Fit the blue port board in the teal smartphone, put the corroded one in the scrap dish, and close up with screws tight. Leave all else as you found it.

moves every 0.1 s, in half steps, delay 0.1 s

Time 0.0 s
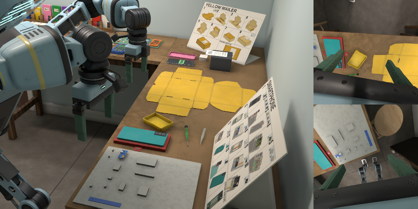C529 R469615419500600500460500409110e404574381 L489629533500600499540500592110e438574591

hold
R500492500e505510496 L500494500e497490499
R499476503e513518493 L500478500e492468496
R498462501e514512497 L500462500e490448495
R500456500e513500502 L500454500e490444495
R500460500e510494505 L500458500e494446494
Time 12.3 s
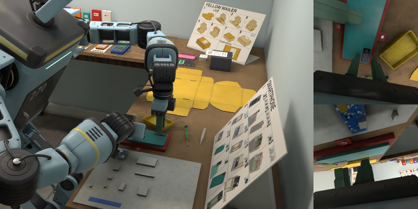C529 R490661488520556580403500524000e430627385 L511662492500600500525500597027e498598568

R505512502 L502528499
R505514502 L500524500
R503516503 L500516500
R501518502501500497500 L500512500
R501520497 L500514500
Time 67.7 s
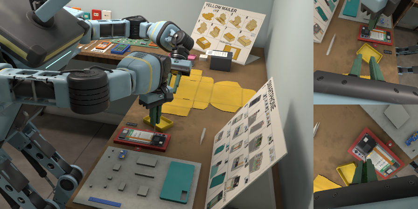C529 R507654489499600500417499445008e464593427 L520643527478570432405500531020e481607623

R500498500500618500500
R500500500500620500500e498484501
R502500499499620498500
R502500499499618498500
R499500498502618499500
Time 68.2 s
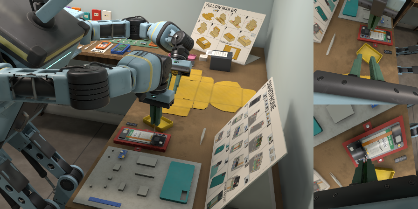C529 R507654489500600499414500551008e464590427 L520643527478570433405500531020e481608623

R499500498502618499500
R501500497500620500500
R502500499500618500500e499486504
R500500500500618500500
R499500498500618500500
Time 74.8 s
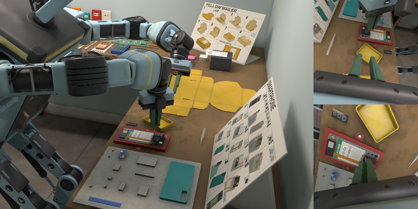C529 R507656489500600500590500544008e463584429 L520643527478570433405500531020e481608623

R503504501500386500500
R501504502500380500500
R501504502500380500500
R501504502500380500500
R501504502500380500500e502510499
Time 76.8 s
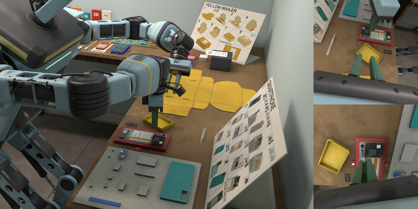C529 R506656489500600500509500400008e464595426 L520643527478570432405500531020e481608623

R500488500500532500500
R500494500502584499500e501488502
R501498502502608499500
R501500502500612500500
R501500502500614500500
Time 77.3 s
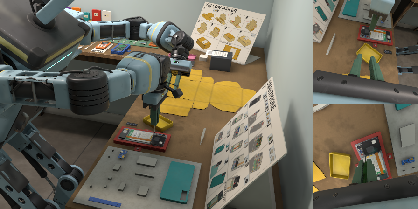C529 R506654489500600500455500411008e464593426 L520643527478570433405500531020e481608623

R503500501502616499500e498488501
R502500499502618499500
R502500499500618500500
R502500499500618500500
R502498499502620499500
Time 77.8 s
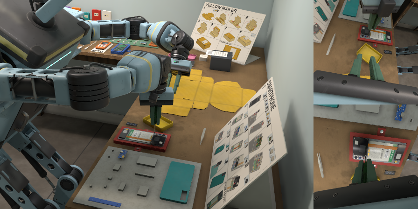C529 R507654490500600499400500501008e464591427 L520643527478570433405500531020e481608623

R502500499502620499500e498484501
R501500497500618500500
R500500500500618500500
R499500498500618500500
R499500498500618500500
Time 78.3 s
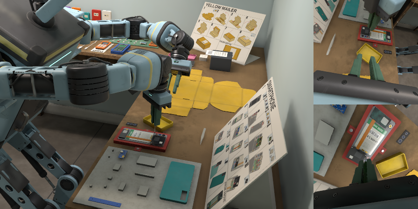C529 R507654489500600500468500595008e464587428 L520643527478570432405500531020e481608623

R499500498500618500500e497482503
R499500498500618500500
R500498500502620499500
R500500500502620499500
R499500498500618500500
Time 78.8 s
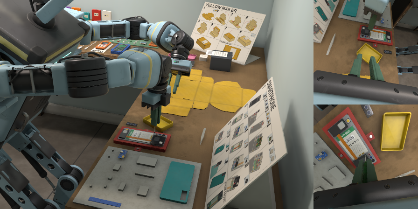C529 R507654489500600500563500577008e463584428 L520643527478570432405500531020e481608623

R499500498500586500500
R500500500500540500500
hold
hold
R500508500
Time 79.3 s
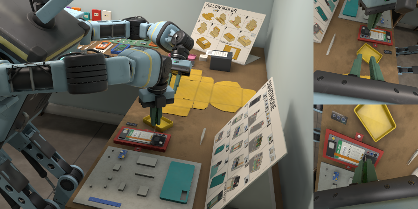C529 R507654489500600500593500536008e463582429 L520643527478570432405500531020e481608623

R499516498500490500500
R500512500500450500500
R501504502500406500500e502508499
R501504502500386500500
R501504502500380500500
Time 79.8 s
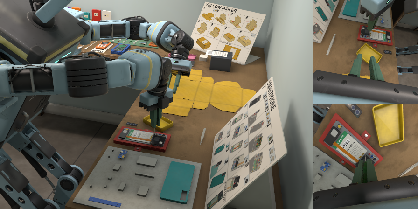C529 R507655489500600500566500575008e463584428 L520642527478570432405500531020e481608623

R501504502500380500500
R499504503500380500500
R499504503500380500500
R499504503498380501500
R499504503499380503500
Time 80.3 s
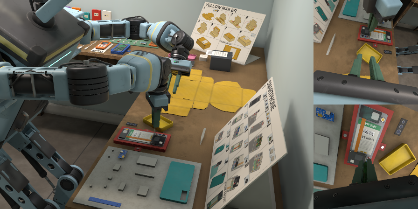C529 R507656489500600500461500592008e464588427 L520643527478570433405500531020e481608623

R498504501501380502500e502510499
R498504501501380502500
R498504501500380500500
R498504501500380500500
R498504501501380502500
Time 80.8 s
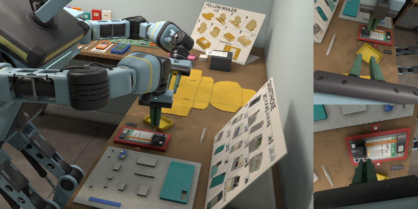C529 R507656489500600499400500493008e464592427 L520643527478570432405500531020e481608623

R498504501501380502500
R497504499500382500500e498502494
R497504499500384500500
R499504498500384500500
R500504500499386503500
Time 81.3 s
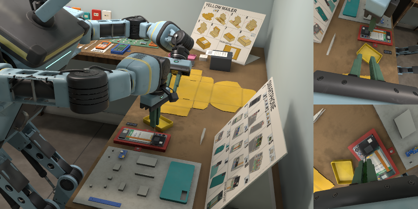C529 R506656489500600500451500413008e464593426 L520642527478570432405500531020e481607623

R500504500498390501500
R500498500500424500500
R500490500
R500488500500532500500
R501492502500584500500
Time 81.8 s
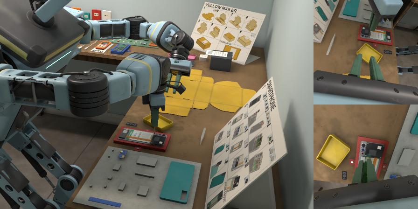C529 R506654489500600500511500401008e464594426 L520643527478570433405500531020e481608623

R499498503500608500500e498488501
R501500502502612499500
R503500501502614499500
R502500499500616500500e502490506
R503500501500618500500
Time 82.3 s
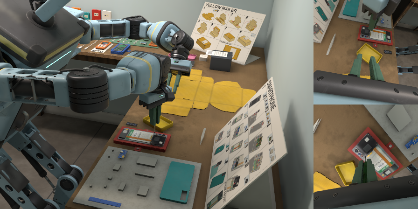C529 R507654489500600500421500439008e464592426 L520643527478570432405500531020e481607623

R501500502500618500500
R502496499502618499500
R502500499502618499500
R504500499500618500500e499484504
R502500499500618500500
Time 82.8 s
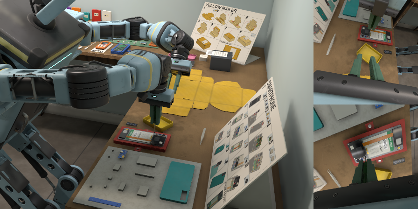C529 R507654490500600500410500544008e464590427 L520643527478570433405500531020e482609623

R501500497500618500500
R499504496500618500500
R501500497500618500500e496482501
R501500497500620500500
R499498498500620500500
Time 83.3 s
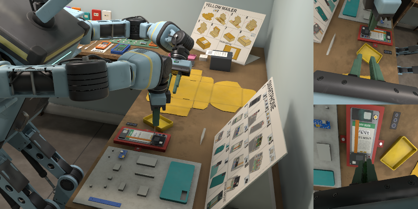C529 R507654489500600500501500600008e463586428 L520642527478570432405500531020e481608623

R499500498500618500500
R499500498500618500500
R497500499500618500500e496478506
R498500501500586500500
R500498500500538500500
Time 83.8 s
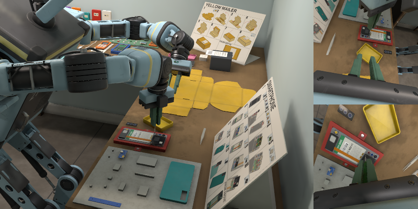C529 R507654489500600500589500545008e463581429 L520643527478570433405500531020e481608623

hold
R499500498
R500502500500500500500
R500500500
R500506500
R500514500
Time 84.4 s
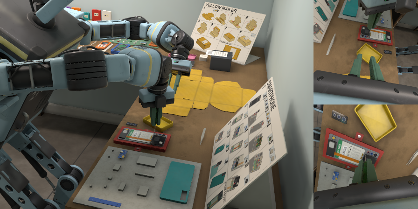C529 R507654489500600500593500537008e463580429 L520643527478570432405500531020e481608623

R500514500500470500500
R501506502500424500500
R501504502500396500500
R501504502500386500500
R499504503500386500500
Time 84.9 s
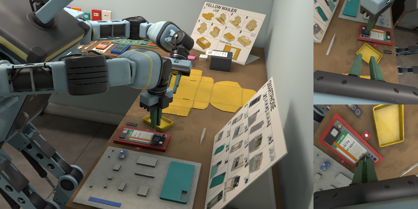C529 R507655489500600500566500575008e463584429 L520643527478570432405500531020e481608623

R499504503500384500500
R499504503500384500500e501510497
R499504503501386502500
R499504503498386501500
R499504503500384500500
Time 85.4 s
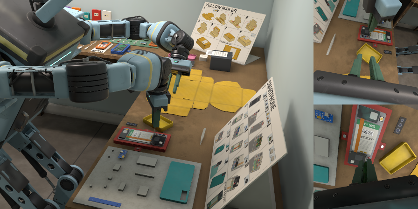C529 R507655489500600500465500594008e464587428 L520642527478570432405500531020e481608623

R499504503501384502500
R498504501501386502500
R498504501500386500500e502510499
R498504501500384500500
R498504501500384500500
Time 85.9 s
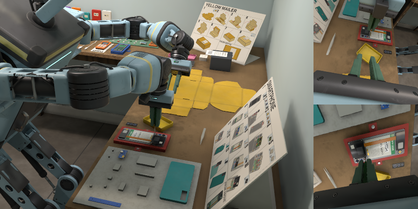C529 R507655489500600500401500514008e464591427 L520643527478570433405500531020e481608623

R498504501500386500500
R498504501500386500500
R498504501501386502500e499504496
R499504498501386502500
R499504498500386500500
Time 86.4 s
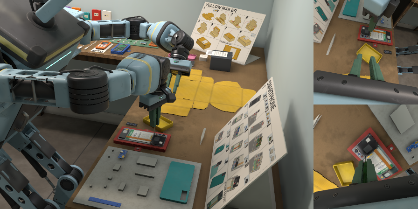C529 R506655489500600500441500419008e464593426 L520643527478570433405500531020e481608623

R500500500500414500500
R498490501500460500500
R498488501
hold
R500498500
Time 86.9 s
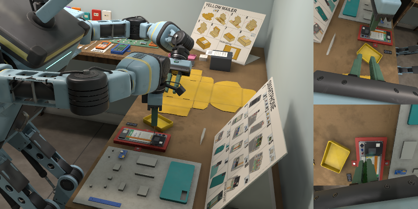C529 R506654489500600500497500400008e464593426 L520643527478570432405500531020e481608623

hold
hold
R502500499500530500500
R504500501500578500500
R509500501500606500500e500488506
R515500499500614500500
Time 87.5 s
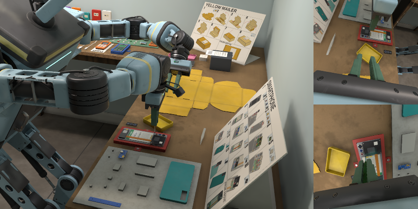C529 R506654489500600500470500405008e464593426 L520643527478570433405500531020e481608623

R518500498500616500500
R520500497500616500500
R522500496502616499500
R524500496502616499500
R521500495500616500500e503488514
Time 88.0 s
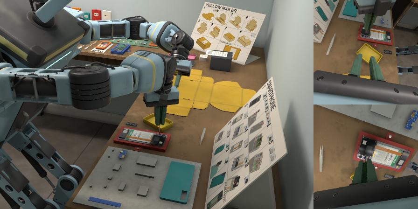C529 R511654489500600500401500483008e465591429 L520643527478570433405500531020e481608623

R520500495500616500500
R516500497499616498500
R511500496499616498500
R507500495500616500500
R503500497500616500500
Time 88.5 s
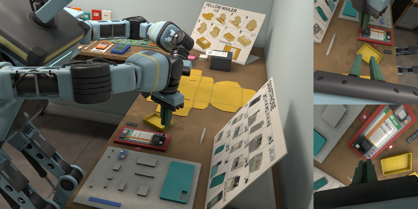C529 R516654487500600500440500580008e465589432 L520643527478570433405500531020e481608623

R501500497500616500500e499484503 Le500502500
R499500498502614499500
R499500498502616499500
R499500496500616500500
R499500496500616500500
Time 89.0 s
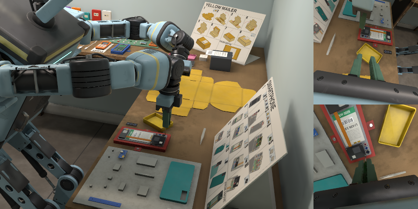C529 R517654487500600500554500584008e464585432 L520643527478570433405500531020e481608623

R497500499500616500500e499480509
R499500498500586500500
R500500500500538500500
hold
hold
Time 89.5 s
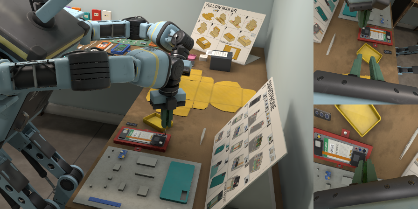C529 R516654486500600500596500528008e464582433 L520643527478570432405500531020e481608623

R498508501
R498514501500492500500
R500512500500450500500
R503504501500406500500
R501504502500386500500
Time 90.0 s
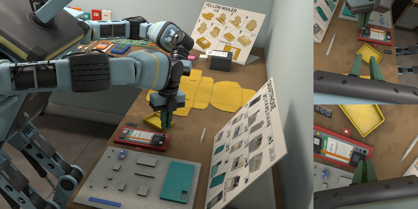C529 R516656486500600500590500543008e464584433 L520643527478570432405500531020e481608623

R501504502500382500500
R501504502500380500500
R501504502498380501500
R499504503500382500500
R499504503500380500500e502506499
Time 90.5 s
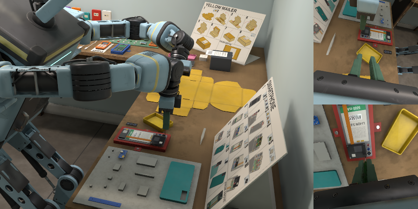C529 R516656487500600499502501600008e465588432 L520643527478570433405500531020e481608623

R499504503501380502500
R499504503499382503500
R498504501500382500500
R498504501500380500500
R498504501500380500500
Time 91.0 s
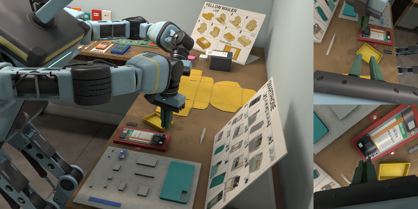C529 R516656487500600499411500546008e465591431 L520643527478570432405500531020e481608623

R498504501500382500500
R500502500501382502500
R500502500499380503500e501506502
R500504500500382500500
R500504500500386500500
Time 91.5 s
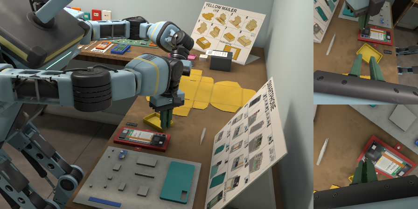C529 R516656487499600500420499440008e465593431 L520642527478570432405500531020e481608623

R499502498500388500500
R499502498500390500500
R499496498500426500500
R498488501
R499486503500532500500
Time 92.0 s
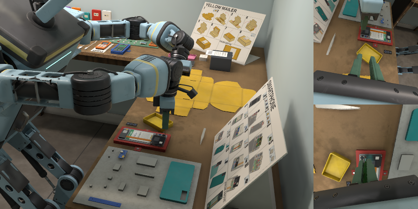C529 R515656487500600500503500400008e465595430 L520643527478570432405500531020e481608623

R501494502500584500500e498488501
R501500502500608500500
R501500502500612500500
R503500501500614500500
R503500501502616499500e498488501
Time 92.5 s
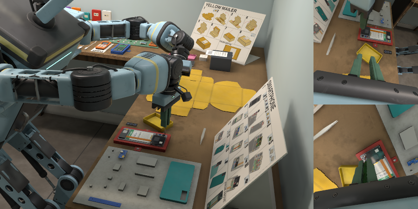C529 R515654487500600500438499422008e465593430 L520643527478570433405500531020e481608623

R503500501502618499500
R502500499500618500500
R502500499500620500500
R502498499500620500500
R502500499500618500500e499484504
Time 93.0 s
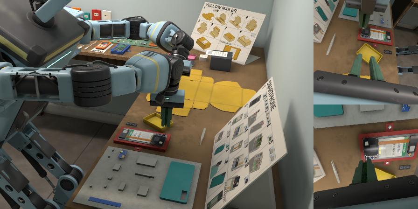C529 R516654487500600500402500522008e465591431 L520643527478570432405500531020e481608623

R502500499500618500500
R502500499500618500500
R501500497500618500500
R501500496500620500500
R499500496499620498500
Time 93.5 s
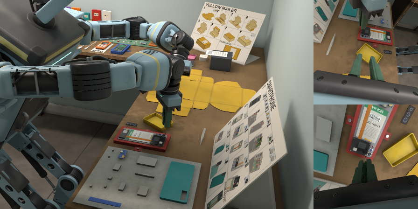C529 R517654487499600500477500597008e465588432 L520643527478570432405500531020e481608623

R499500498499618498500
R499500498500618500500e498482507
R499500498502618499500
R499498498502618499500
R497500499500588500500
